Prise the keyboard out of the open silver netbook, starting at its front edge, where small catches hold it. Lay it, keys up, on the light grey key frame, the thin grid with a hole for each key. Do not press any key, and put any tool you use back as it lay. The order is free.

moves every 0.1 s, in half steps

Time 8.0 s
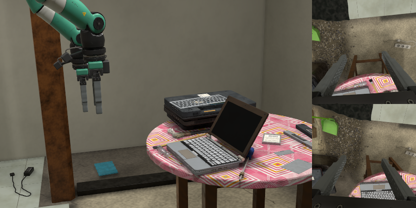C517 R455590548500600500477500597080e423485518 L432607609500600500477500597080e399496594

hold
E490500
E465500
E431500
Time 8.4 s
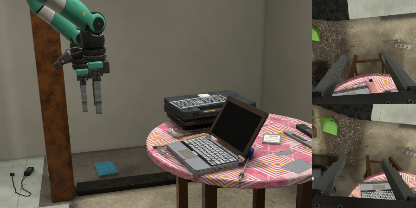C517 R455590548500600500477500597080e423485518 L432607609500600500477500597080e399496594

E400500
E381500
E379500
E394500
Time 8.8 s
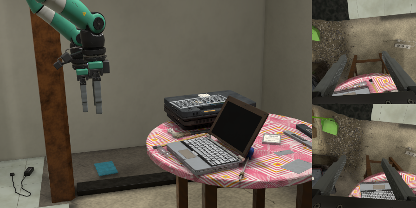C517 R455590548500600500477500597080e423485518 L432607609500600500477500597080e399496594

E426500
hold
hold
hold
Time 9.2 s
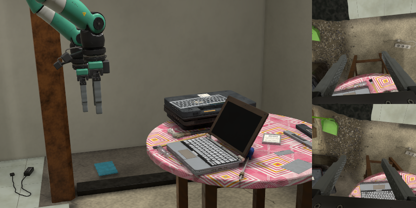C517 R455590548500600500477500597080e423485518 L432607609500600500477500597080e399496594

hold
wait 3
B500502499
B501509497
B503518493
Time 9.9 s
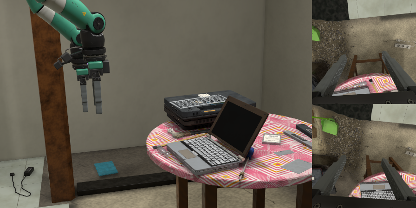C517 R455590549500600500478500597080e423485519 L432607610500600500478500597080e399496596

B505527490
B506535486
B507542484
B508549481
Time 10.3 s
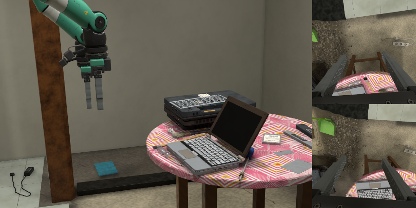C517 R455590560500600500481500598080e422486531 L434607622500600500481500598080e401496609

B509556478
B510561476
B512565475
B512567474
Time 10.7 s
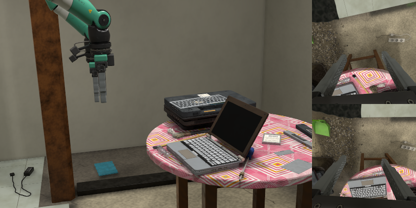C517 R455590580500600500488500599080e421486554 L439607643500600500488500599080e405496632

B512569473
B512570473
B513571473
B513569473
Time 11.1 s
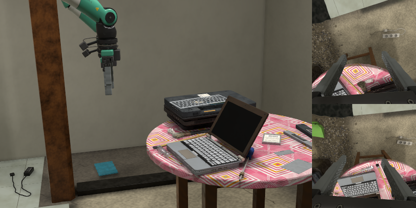C517 R458590604500600500496500600080e421486580 L447607668500600500496500600080e412496660

B512566474
B511562476
B510558478
B509552480
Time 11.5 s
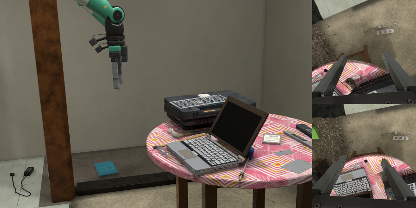C517 R462590625500600500503500600080e424486604 L456607690500600500503500600080e421496684

B507545482
B506538485
B505530488
B504521491
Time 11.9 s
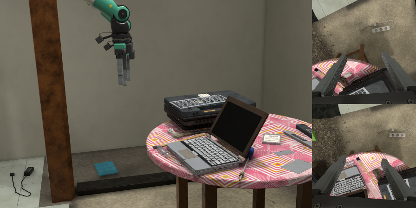C517 R466590638500600500508500600080e426485619 L462607703500600500508500600080e427496699

B502512495
hold
hold
hold
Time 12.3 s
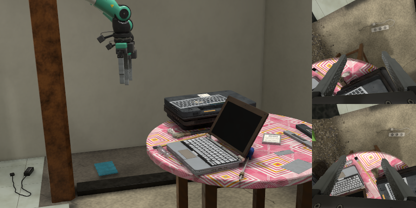C517 R466590640500600500509500600080e427485621 L463607705500600500509500600080e428496701

hold
hold
R539500478499500485480 L532488472495510493460
R579498455497500469500 L565474443490520484460
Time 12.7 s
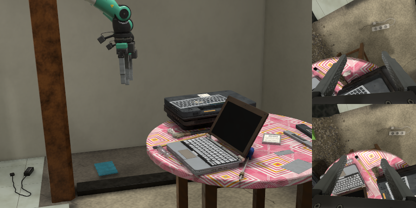C517 R469590638504600500509500600070e427486621 L466606703502600499512501599073e428496701

R610494433495498457500 L589462417486530479460
R616488425495498455500 L589456409486532478464
R614480421492498454500 L585454406485534476500
R613474417491496452500 L580450402483534476500
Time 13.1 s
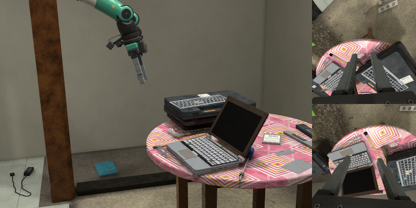C517 R488587626529596497508501600060e426489614 L481599687514598489530506595030e429496697

R605468414490496453500 L572448398483534476500
R601460413488496453500 L567444396483532476500
R594454413488494453500 L559442392483532476500
R588448413486492454500 L553440392483532476500
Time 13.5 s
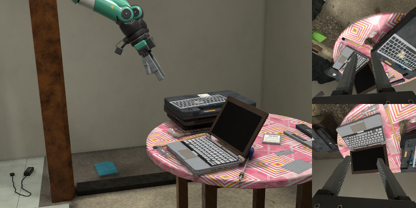C517 R505581611553584492506506600060e424492608 L492589670523594477549509587030e429495692

R579442412484492455500 L548438390483534476500
R571436413482492455500 L543434387483534476500
R563432414480490456500 L536432387483534476500
R555428417480490456500 L530430387483532476500
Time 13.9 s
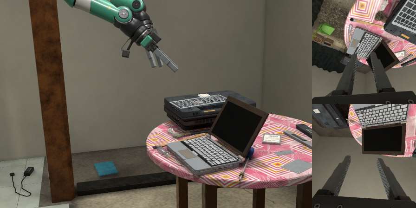C517 R517570596573567488503515599060e421494602 L499578651530588463566509574030e429495688

R546424420479488459500 L524428388483532476500
R538422423477488459500 L517424388483532476500
R529420426474486463500 L508422387483534476500
R522420431474486463500 L503422389483534476500
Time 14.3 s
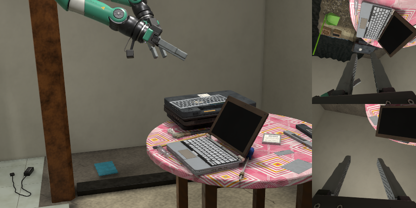C517 R523558584587547486500528596060e417497596 L501565631533579449580505559030e428494683

R513420434473486465500 L496420389482532479500
R505420437471486466500 L493424396482530479500
R495422444470484468500 L493444426488522485500
R488424449468482471500 L495470462493512492500
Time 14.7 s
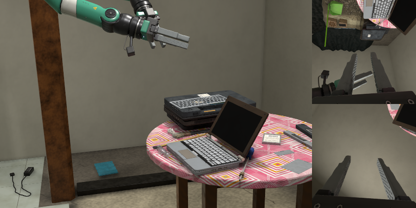C517 R524545573595527488499544590060e412499592 L500554616532571437589500546030e428494679

R480430456467480473500
R473434461466480476500 L499498498
R465442468463480479500
R463450475464480483500
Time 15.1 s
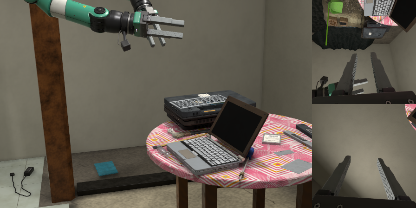C517 R520534567599513496495562578060e406502589 L500553615532570436589500545030e428493679

R471466485474486488500
hold
R495494498
hold
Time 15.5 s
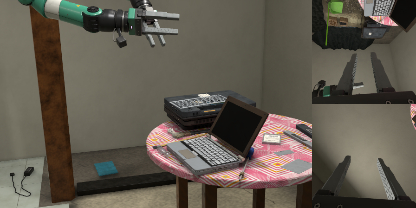C517 R517531566600509499494569573060e403503588 L500553615532570436589500545030e428493679

hold
hold
R500502500 L500502500
R500506500e502506499 L500506500e500508500
R500514500e500514500 L500514500e500516500
